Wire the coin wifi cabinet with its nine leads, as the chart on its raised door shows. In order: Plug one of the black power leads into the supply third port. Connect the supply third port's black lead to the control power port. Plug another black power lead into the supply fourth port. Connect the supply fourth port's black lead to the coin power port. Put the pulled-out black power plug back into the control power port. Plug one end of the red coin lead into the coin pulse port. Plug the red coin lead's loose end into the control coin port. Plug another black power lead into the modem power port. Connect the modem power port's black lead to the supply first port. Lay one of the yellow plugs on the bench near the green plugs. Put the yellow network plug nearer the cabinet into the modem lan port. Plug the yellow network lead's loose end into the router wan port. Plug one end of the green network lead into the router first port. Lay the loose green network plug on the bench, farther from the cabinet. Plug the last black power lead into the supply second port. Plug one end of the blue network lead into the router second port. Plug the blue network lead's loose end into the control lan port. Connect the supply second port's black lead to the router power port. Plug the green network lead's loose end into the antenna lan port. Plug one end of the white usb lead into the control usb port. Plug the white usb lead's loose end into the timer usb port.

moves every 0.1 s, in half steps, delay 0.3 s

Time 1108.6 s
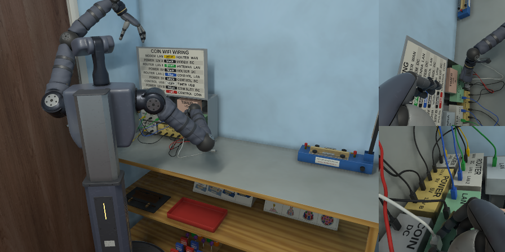C520 R497675729535571561413500549009t518530624i516563626m507545563r490543556l478542551e515657614 L422537692483597515402485485096t515512623i521394624m504394625r487393622l472396602e354534651

Rt499500500m500499504l500500502
R497494495r500500502l500500502
R492486485r500500502e495506490
R482468469502508501500m500500502r500500502e491510479
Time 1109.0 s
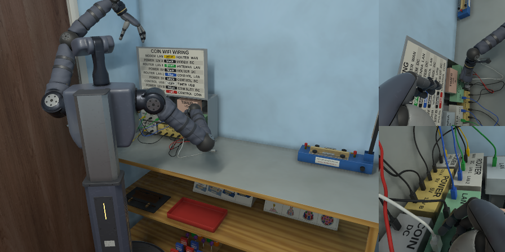C520 R497675729535571561413500549015t516526624i515568625m507543569r490541562l478540556e515657614 L422537692483597515402485485096t515512623i521394624m504394625r487393622l472396602e354534651

R475452449502518501500m499501502r500500502l500500502e491514471
R485450429502528501500e487516457
R504462419500534503500l501500501e480520443
R539494425500538503500r500499501e473522431
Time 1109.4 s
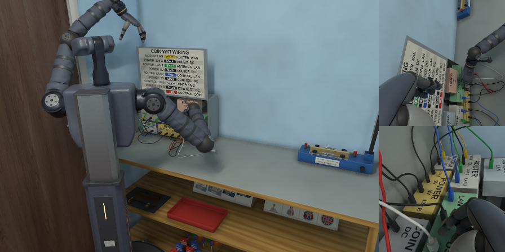C520 R494670724537571561415499553014t515526624i516568625m507542573r490541564l478540558e514659610 L423537692483597515402485485096t515512623i521394624m504394625r487393622l472396602e354534651

R571528437502538501500l501499500e466522423
R583550447500538500500e462522427
R586556453498538499500e456520441
R587560461498538499500
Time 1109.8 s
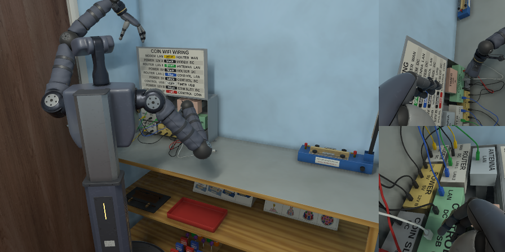C520 R499665708549571550431497572015t515526624i516568625m506543574r490540566l479540559e509663596 L422537692483597515402485485096t515512623i521394624m504394625r487393622l472396602e354534651

R581564467497538497500
R565570480497536497500
R548570491497530497500
R524554500497520497500
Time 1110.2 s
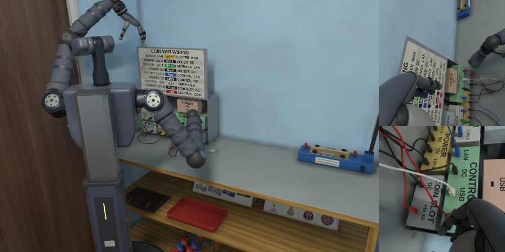C520 R517677698561571535453497588015t515526624i516568625m506543574r490540566l479539559e500668586 L422537692483597515402485485096t515512623i521394624m504394625r487393622l472396602e354534651

R509532502498510499500
R502512501
R500504500
hold
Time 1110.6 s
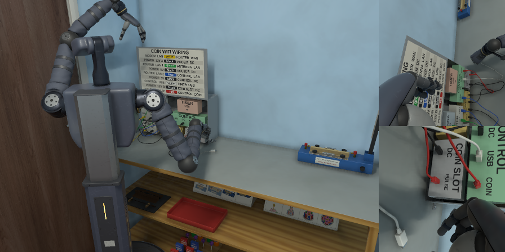C520 R526690696567571521470500595015t515526624i516568625m506543574r490540566l479539559e492672587 L423537692483597515402485485096t515512623i521394624m504394625r487393622l472396602e354534651

hold
R499506502500504500500
R500516503500508500500
R500534506500512500500
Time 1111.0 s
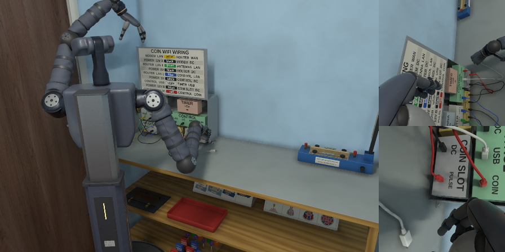C520 R527691696568571521471500596015t515526624i516568625m506543574r490540566l479539559e492672587 L422537692483597515402485485096t515512623i521394624m504394625r487393622l472396602e354534651

R502548507501518498500
R503552508500520500500
R502546507500518500500
R502534504498512499500
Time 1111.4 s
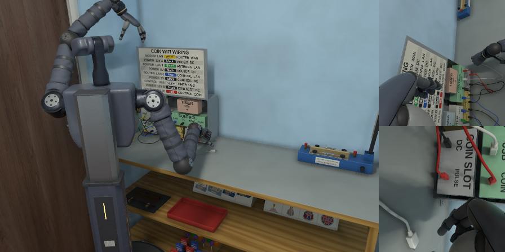C520 R527697696569571515480500598015t515526624i516568625m506543574r490540566l479539559e485676590 L422537692483597515402485485096t515512623i521394624m504394625r487393622l472396602e354534651

R502524501498508499500
R502512501
R500506500500502500500e500500500
R500504500500502500500e505498497
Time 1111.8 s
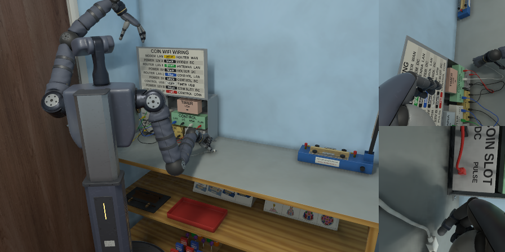C520 R528705697571571507490500599015t515526624i516568625m506543574r490540566l479539559e477679594 L422537692483597515402485485096t515512623i521394624m504394625r487393622l472396602e354534651

hold
hold
Rt500503500i500496500
Rt500504500i500495500
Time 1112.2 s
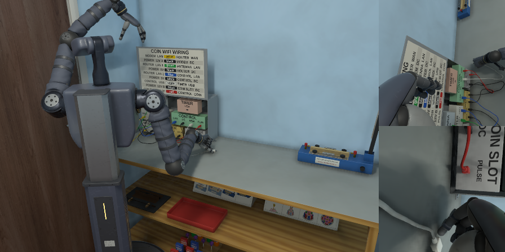C520 R528706697571570506491500600015t515526624i516568625m506543574r490540566l479539559e478679594 L422537692483597515402485485096t515512623i521394624m504394625r487393622l472396602e354533651

Ri500495500
Rt500503501i500494500
R501502498t500503501i501494500
Rt500504500i501493500
Rt500506500i501493500
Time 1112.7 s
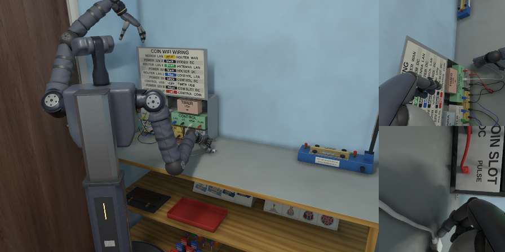C520 R528706697571570506491500600009t515529624i515564626m506543574r490540566l479539559e478679594 L422537692483597515402485485096t515512623i521394624m504394625r487393622l472396602e354533651

R501500498500500500500t500502499i500495499
R501494498t501512496i502487495m500500499r500501499
R500482500t502521492i504478490m501500497r500500497l500500498
R496456502502494501500t502519494i503483493l501500497
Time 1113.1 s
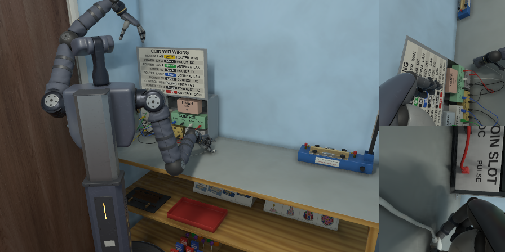C520 R528706697571570506491500600005t515532625i516560627m506543574r490540566l479539559e478678594 L422537692483597515402485485096t515512623i521394624m504394625r487393622l472396602e354533651

R492432503502488504500t501514496i502487496m500500497r500500497
R479414509502478507500m500500497r500500497l501501497
R463406515502468510500t502516495i503486495m500500497r500500497
R446408522502462510500t502519494i503482493m500500497r500500497l500500498
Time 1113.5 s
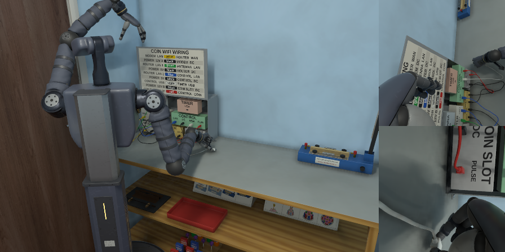C520 R527700697570571509488499599003t515532625i516558626m507543571r490540563l479539557e482677593 L422537692483597515402485485096t515512623i521394624m504394625r487393622l472396602e354533651

R437414527502460507500t502521492i503480491m500500497r500500497l500500498
R430420529502460504500t503524491i504478490m500500497l500500498
R427424532503460503500t503527489i505475488m500500497r500501498l500501498e545478539
R426424534503460500500t504529488i506473487m500500497r500501498
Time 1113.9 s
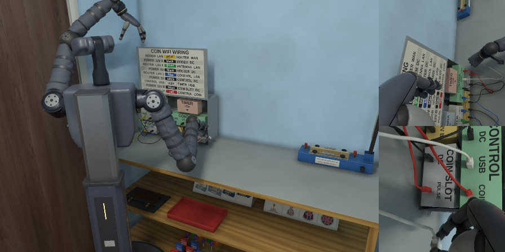C520 R518681702562574526465497594003t515533625i516558626m506544568r490540560l479539554e496671594 L423537692483597515402485485096t515512623i521394624m504394625r487393622l472396602e354533651

R426424534501460498500l500501499
R427426535500462497500t504528488m500501498r500501499l500501499
R429428539501462496500
R437436548502462494500e526466583
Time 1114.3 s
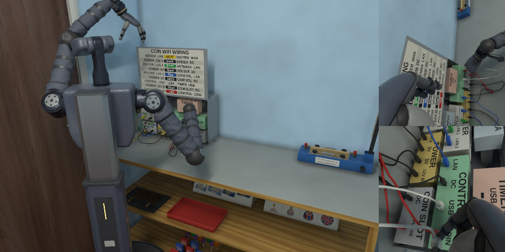C520 R502664709551574543440495580003t515533624i516558626m507544564r490541557l479540552e506666604 L422537692483597515402485485096t515512623i521394624m504394625r487393622l472396602e354534651

R449450559501464493500r499501499e516468583
R476480558501470493500
R502508549501480496500
R512518535501490498500
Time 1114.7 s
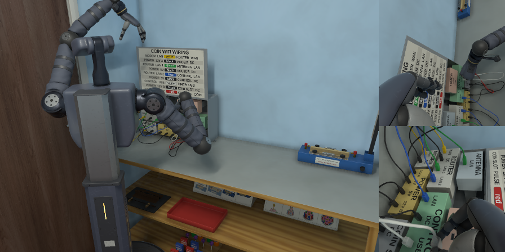C520 R487650718541572556420498560003t515534624i516558626m507545563r490541557l478541551e512659622 L422537692483597515402485485096t515512623i521394624m504394625r487393622l472396602e354534651

R510512519502496501500
Rt503521492i504479491r500501499l500501499
Rt502513496i502487495
hold
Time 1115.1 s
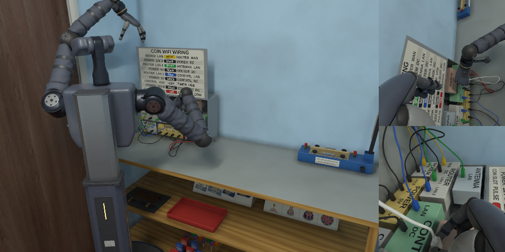C520 R487651728536571561413501550003t515534624i516558626m507545563r490542556l478541551e513656626 L423537692483597515402485485096t515512623i521394624m504394625r487393622l472396602e354533651

R500500500r500501500
hold
hold
hold
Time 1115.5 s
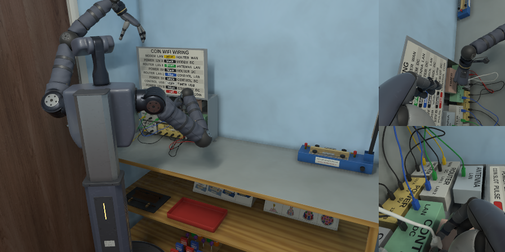C520 R487651728535571562413500549004t515533624i516559626m507545563r490543555l478542550e513657625 L422537692483597515402485485096t515512623i521394624m504394625r487393622l472396602e354533651

R500500503
R505500510
R507500517
R505500515
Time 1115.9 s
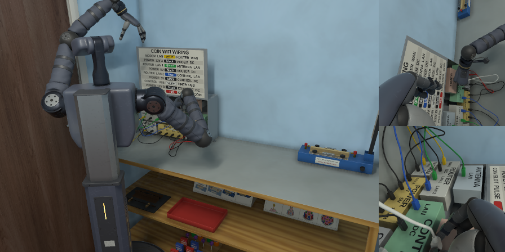C520 R487651728535571562413500549004t515533624i516559626m507545563r490543556l478542550e513657626 L422537692483597515402485485096t515512623i521394624m504394625r487393622l472396602e354533651

R501498508
R499498504t501515495i503485495l500500501
R496500505t501518494i503482493
R500502503t501521493i504480492
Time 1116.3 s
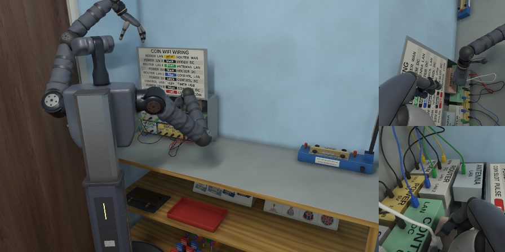C520 R488651731535571561413500549004t516533624i516558626m507545563r490543556l478542550e513656628 L422537692483597515402485485096t515512623i521394624m504394625r487393622l472396602e354533651

R506504500t501523491i504477490
R510502498t501525490i504474488
R510500498t501528488i502471486
R507496501t503527489
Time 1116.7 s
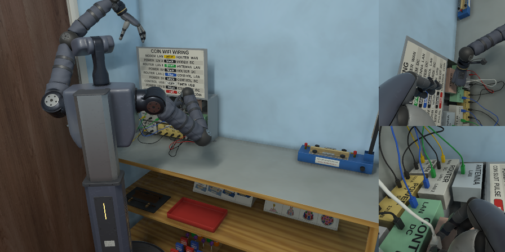C520 R488651731535571561413500549003t517533624i518559626m507545563r490543556l478542551e513656628 L422537692483597515402485485096t515512623i521394624m504394625r487393622l472396602e354533651

R503496505
R503500508i504472486
R505504507
hold
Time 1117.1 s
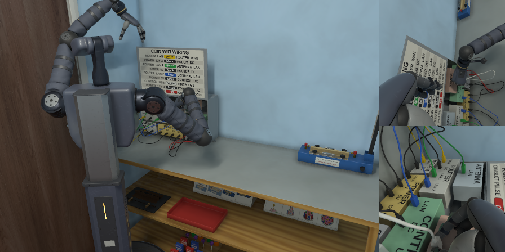C520 R489651731535571562413500549003t514534624i517558626m507545563r490543556l478542551e513655627 L422537692483597515402486485096t515512623i521394624m504394625r487393622l472396602e354533651

R506502505
hold
hold
hold
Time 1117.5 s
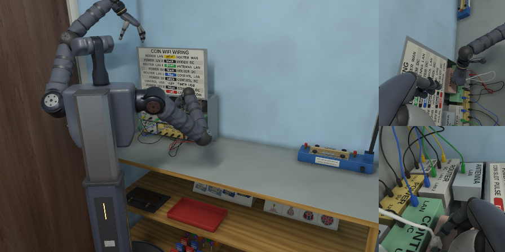C520 R489651731535571562413500549003t515533624i516558626m507545563r490543556l478542551e513655628 L422537691483597515402486485096t515512623i521394624m504394625r487393622l472396602e354533651

hold
hold
hold
R508502507t504533485i506469484
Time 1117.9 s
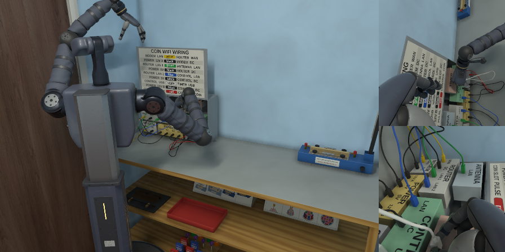C520 R489651731535571562413500549003t515533624i516558626m507545563r490543556l478542551e513655627 L422537691483597515402486485096t515512623i521394624m504394625r487393622l472396602e354533651

R511502509t505534484i507467483
R514502512i507467482
R517502514
R515502516
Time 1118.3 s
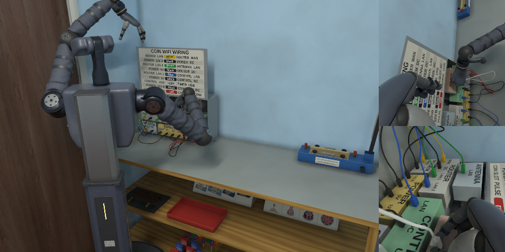C520 R489651731535571562413500549003t515534624i516558626m507545563r490543556l478542551e513655628 L422537691483597515402486485096t515512623i521394624m504394625r487393622l472396602e354533651

R514504517t503533484
R517504517
R519506514
R516504512
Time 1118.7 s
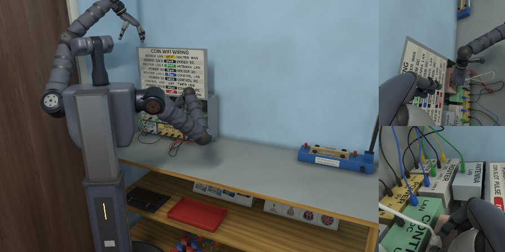C520 R489651732534571562413500548002t518534624i516558626m507545563r490543556l478542551e513655629 L422536691483597515402486485096t515512623i521394624m504394625r487393622l472396602e354533651

R515504513
R509502508
R502502501
R502502501
